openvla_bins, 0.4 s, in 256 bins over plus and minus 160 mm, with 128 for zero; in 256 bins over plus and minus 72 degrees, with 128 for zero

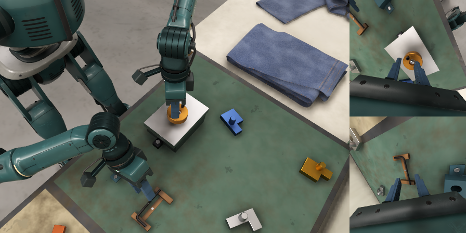R -76 184 704, 33 74 58, -71 -21 67, 36. L 0 -23 763, 0 63 78, -4 -78 63, 34. Base. Camera 746, 7 -54 -84

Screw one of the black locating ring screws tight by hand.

128 128 128 128 128 128 83 127 130 127 137 79 70 79 128 128 128
